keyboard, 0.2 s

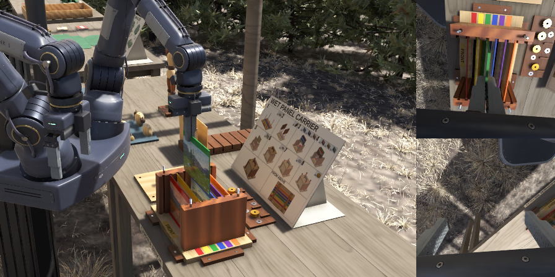R -281 488 961, 0 100 0, 27 0 96, 110. L -38 570 1286, 2 100 -5, 91 0 42, 2. Base. Camera 1629, 1 41 91, 100 -2 0

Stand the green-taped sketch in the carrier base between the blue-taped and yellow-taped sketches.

L> f2 x2
